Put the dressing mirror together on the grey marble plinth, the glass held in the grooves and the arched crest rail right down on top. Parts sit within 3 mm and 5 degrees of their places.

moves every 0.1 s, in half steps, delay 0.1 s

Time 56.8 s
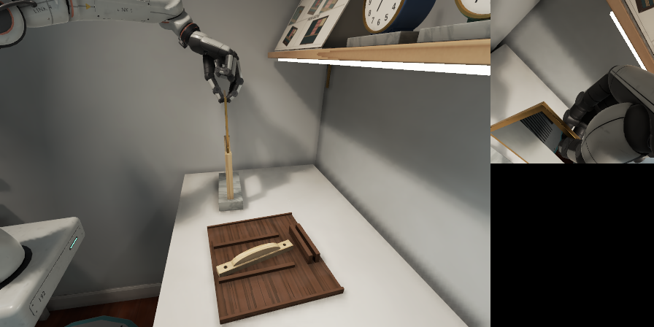C525 R481531444509596472599495514001t521556676i533578678m509578678r486561580l470556575e381482370

R498502496
R498502496
R497504498
R498504499
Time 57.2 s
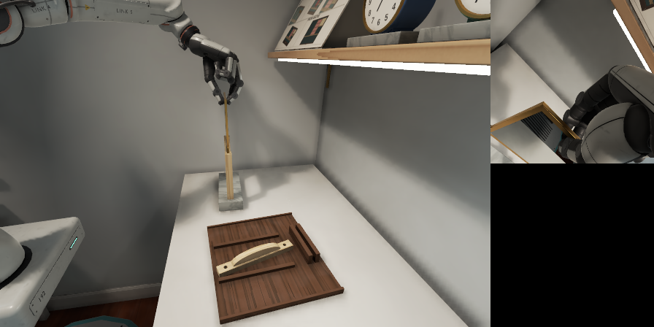C525 R481533443509596472599495514001t521556676i533578678m509578678r486561580l470556575e381481369

hold
hold
hold
hold
R498506496
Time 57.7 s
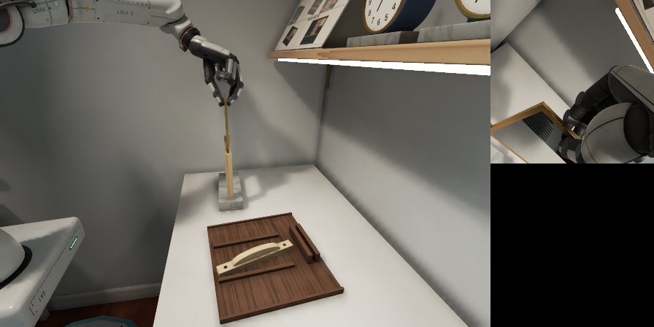C525 R481533444509596472599495514001t521556676i533578678m509578678r486561580l470556575e381481370

R498520496
R498538496
R498550499
R498562499
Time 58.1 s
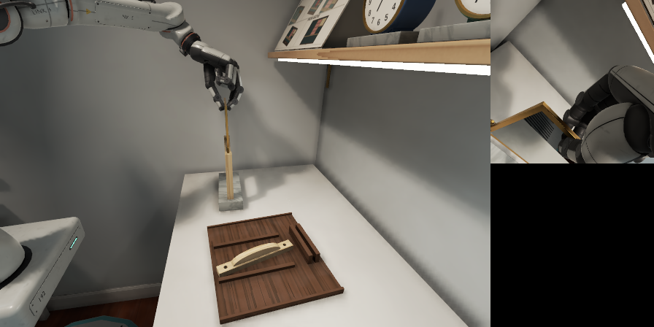C525 R481540443508596472599495514001t521556676i533578678m509578678r486561580l470556575e381481369

R497566498
R498568496
R498568496
R498564499
